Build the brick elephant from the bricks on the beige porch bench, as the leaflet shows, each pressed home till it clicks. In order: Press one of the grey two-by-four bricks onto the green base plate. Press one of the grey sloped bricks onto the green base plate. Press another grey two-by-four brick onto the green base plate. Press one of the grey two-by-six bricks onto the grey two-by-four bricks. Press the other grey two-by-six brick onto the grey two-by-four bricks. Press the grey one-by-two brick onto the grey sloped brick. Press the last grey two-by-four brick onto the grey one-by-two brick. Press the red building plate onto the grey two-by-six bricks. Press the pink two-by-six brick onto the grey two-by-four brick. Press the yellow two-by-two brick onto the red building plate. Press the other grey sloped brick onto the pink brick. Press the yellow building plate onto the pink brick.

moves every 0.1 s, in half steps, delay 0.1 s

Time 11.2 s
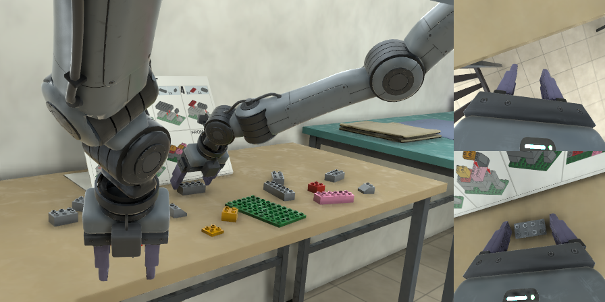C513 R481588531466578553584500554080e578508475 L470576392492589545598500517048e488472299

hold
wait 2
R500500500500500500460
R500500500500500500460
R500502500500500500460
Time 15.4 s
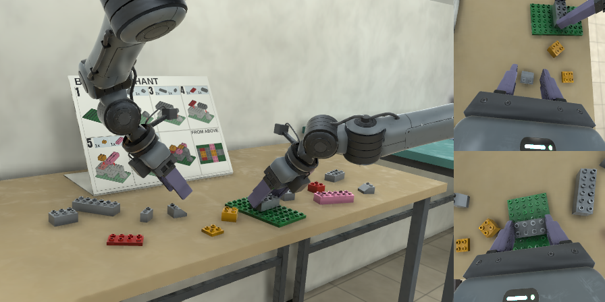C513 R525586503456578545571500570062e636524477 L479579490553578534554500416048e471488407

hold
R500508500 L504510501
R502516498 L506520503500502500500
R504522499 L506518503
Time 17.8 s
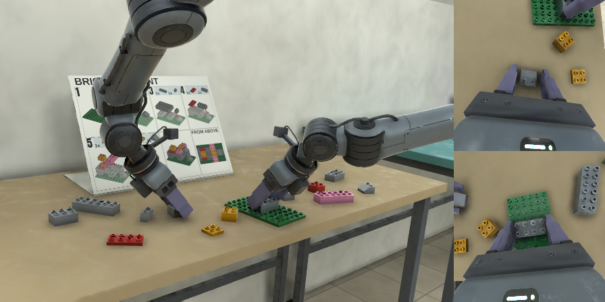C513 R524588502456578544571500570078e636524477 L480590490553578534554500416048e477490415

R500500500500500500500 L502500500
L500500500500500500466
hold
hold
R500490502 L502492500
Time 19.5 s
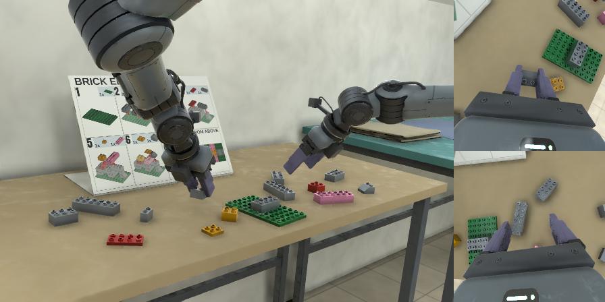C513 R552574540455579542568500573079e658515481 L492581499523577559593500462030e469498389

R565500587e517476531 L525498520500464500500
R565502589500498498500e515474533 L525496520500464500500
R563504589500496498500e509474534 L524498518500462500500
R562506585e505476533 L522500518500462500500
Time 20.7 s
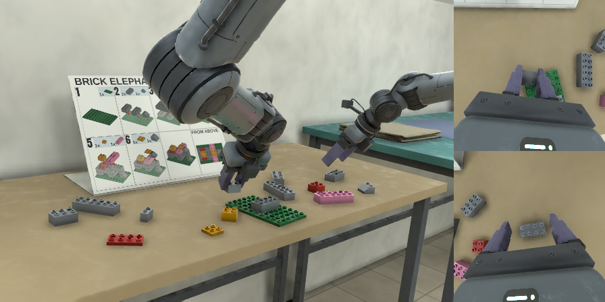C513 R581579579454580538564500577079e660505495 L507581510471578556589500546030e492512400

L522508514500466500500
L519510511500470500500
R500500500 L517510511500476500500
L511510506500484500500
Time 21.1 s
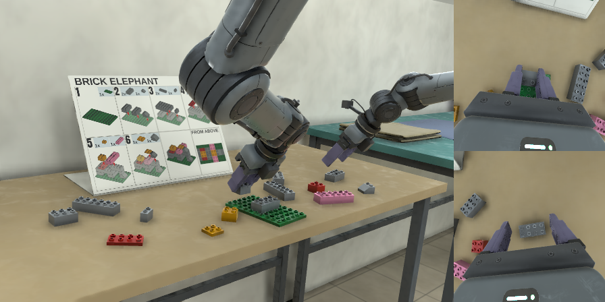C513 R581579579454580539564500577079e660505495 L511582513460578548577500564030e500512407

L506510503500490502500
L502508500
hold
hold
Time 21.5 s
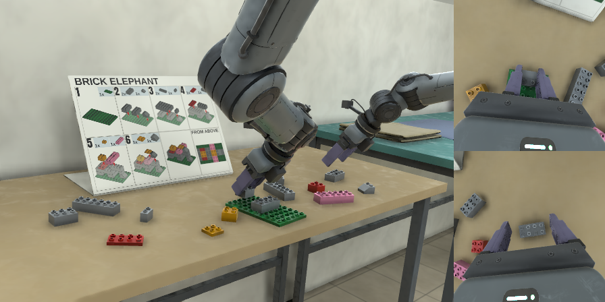C513 R581579579454580539564500577079e660505495 L513584514455577544571501571030e504512411

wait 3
L498500502
hold
hold
L502500500
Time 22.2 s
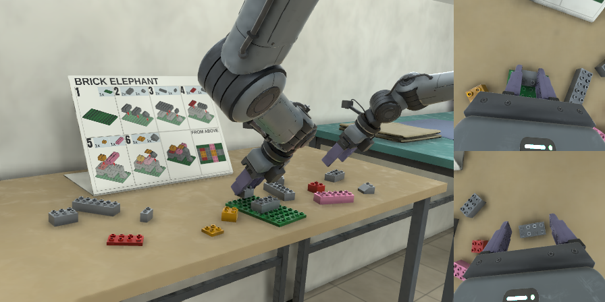C513 R581579579454580539564500577079e660505495 L513584514455577545571501570030e504512411

hold
L502504500
L502510502500500498500
L504514503
L502512500
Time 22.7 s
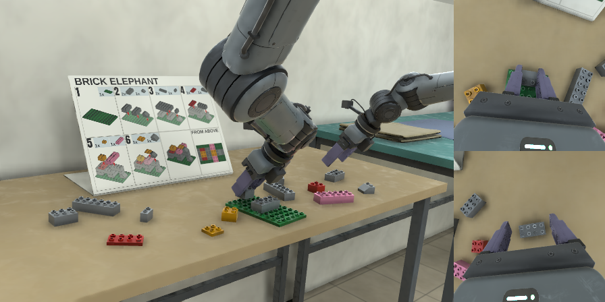C513 R581579579454580539564500577079e660505495 L513586515456578545571500570030e506512411

L500508500
hold
hold
R502514500 L498500500
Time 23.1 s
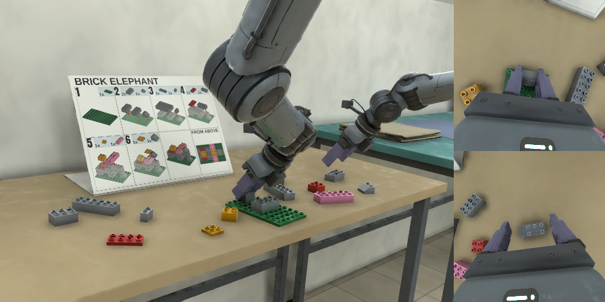C513 R581579579454580539564500577079e660505495 L513587515456578545571500570030e506512412

R502530498
R501540496
R500540498 L498504498
R500528500 L498508498
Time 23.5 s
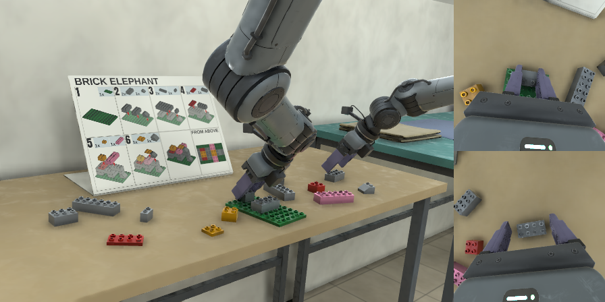C513 R581585578454580538564500577079e658506495 L513587515456578545571500570030e506512412

R500516500 L500512498
L500516498
L501516496
L501516496
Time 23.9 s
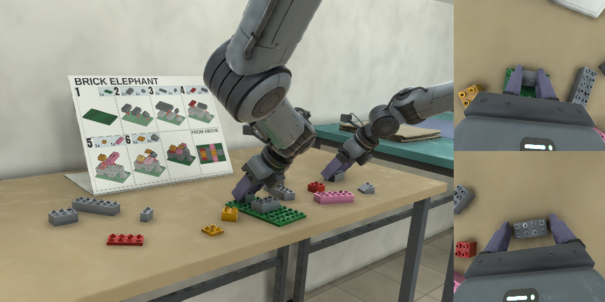C513 R581589579454580539564500577079e656507495 L513588515455577545571500571030e506512412

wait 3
L500510498
L500504498
L500502500
hold
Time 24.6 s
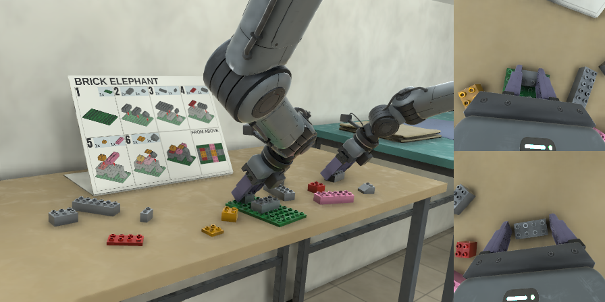C513 R581589579454580539564500577079e656508495 L513588515455577545571500570030e506512412

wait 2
R500500500500500500460 L500502500500500500517
R500500500500500500460
R500500500500500500460
hold
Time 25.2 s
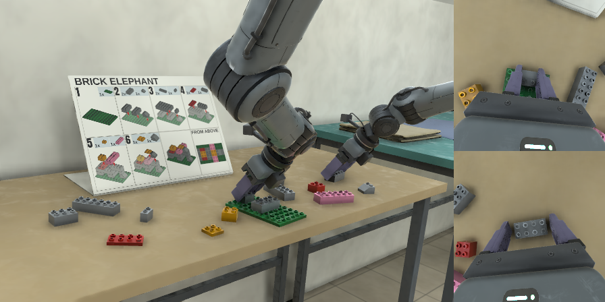C513 R581589578454580539564500577079e656507495 L513588515455577545571500570031e506512412

R500500500500500500460
R500500500500500500490
R498492498500500500490 L500490500
R497478493500500500490 L500472500
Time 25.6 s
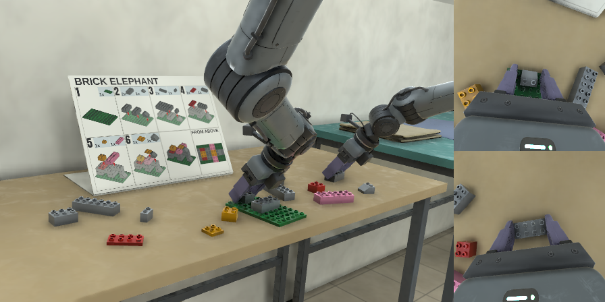C513 R581589578454580539564500577062e656507495 L513588515455578545571500570047e506512412

R488470476e521502485 L486456496500498500500
R474472449e523510471 L467448489500494500500
R459480425500502500500 L441456479500490500500
R453484412 L412470470500484500500
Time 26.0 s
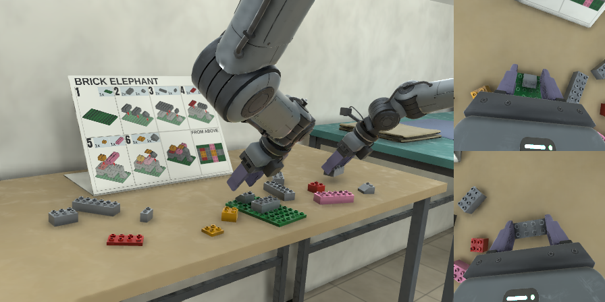C513 R578583573454580539564500577062e660508492 L510580514455578544570500572047e501512409

R450488405500502502500 L396484467500480500500
R450490405500504502500e508522459 L394490467500478500500e471504465
R450494405500504500500e501524458 L394492465500480500500
R452496405e496522461 L394496463500480500500
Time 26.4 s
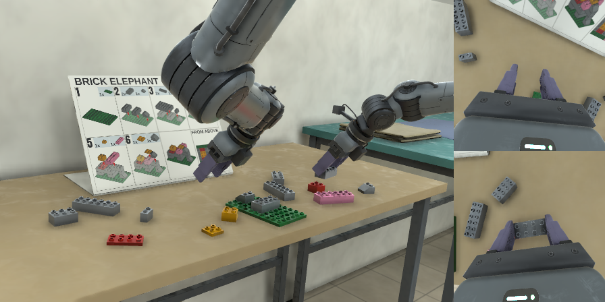C513 R566580550455580540566500575062e663513481 L486575506449578536557500582047e491512399

R450496405500502500500 L392496465500478502500
R450496405500504500500 L394500465500478502500
R452500405500504500500 L394500465500480500500
R450502405e480520473 L394504465500480500500
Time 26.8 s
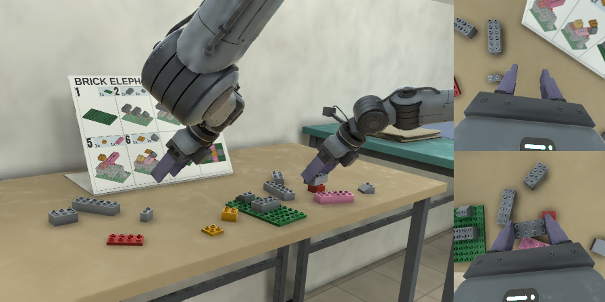C513 R557579532456580541568500573062e662516475 L465574499444577529545500589047e487511396

R450502405500502500500e475520476 L398506466500480500500
R448502405500504500500e470518485 L406508469500482500500
R451504409e462518494 L419512473500484500500
R456508416500504500500e458518497 L435516478500486500500
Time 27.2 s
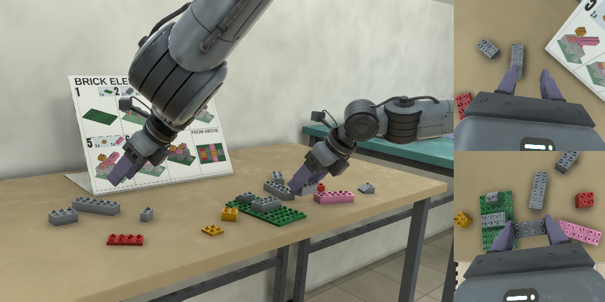C513 R546579511457580541569500572062e657520471 L443575492440578520532500595047e484510394

R463512427e457514505 L458516485500492500500
R470514443e459506518 L479512495500496500500
R480514462e469502517 L492508499
R491512482
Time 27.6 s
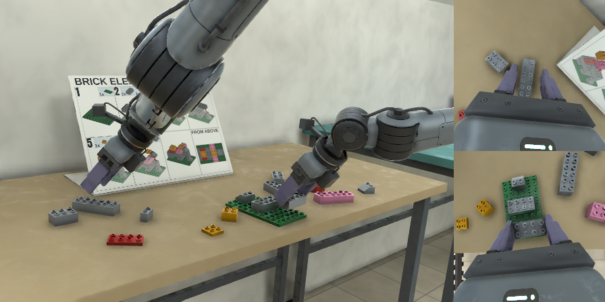C513 R537582493457580542571500571062e647523473 L433579488439578515525500597047e484509395

R497510491500502500500
hold
hold
hold
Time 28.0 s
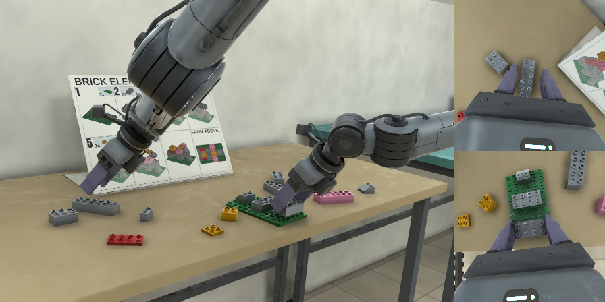C513 R536584492458580543571500570062e646523473 L433579488439578515525500597047e484509395

hold
R500506500
R500512502
R500514502
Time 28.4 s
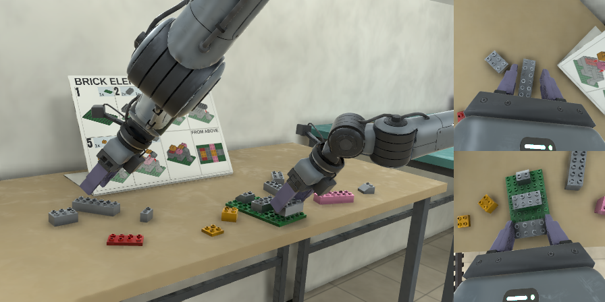C513 R536585492458580543571500570062e645523472 L433579488439578515525500597047e484509395

R500512502
R500506500
hold
hold
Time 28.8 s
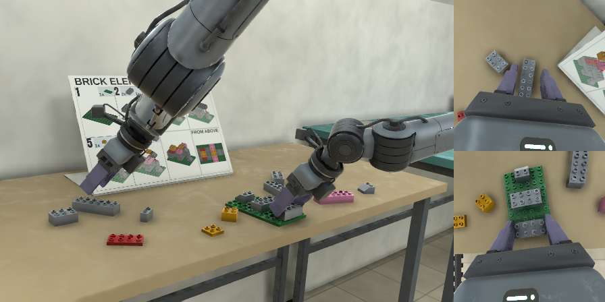C513 R536586492458580543571500570062e645524472 L433579488439578516525500597047e484509395

R502508500 L500514500
R502514500 L500530500
R502520498 L500538500
R504526499 L500538500502500502500
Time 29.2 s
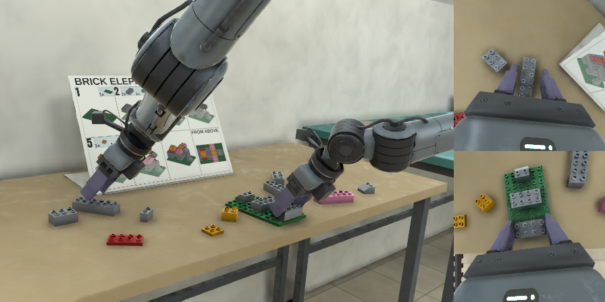C513 R536587492457580543571500570062e645523472 L433584489439578516525500597047e485509398

R504526499 L500528498
R504524499 L502516498500500500500
L500506498
R504522499
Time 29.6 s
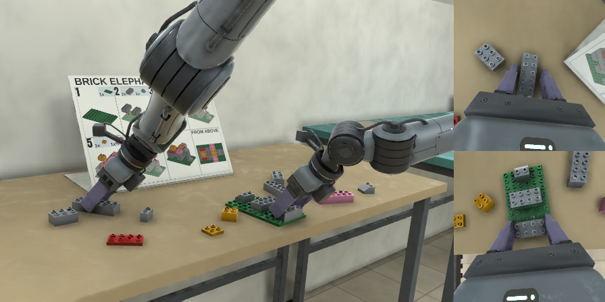C513 R536587492457579543571500570062e645523472 L433589489439577516525500597047e487509399

R502512498
R502504500
R502502500 L500500498
hold
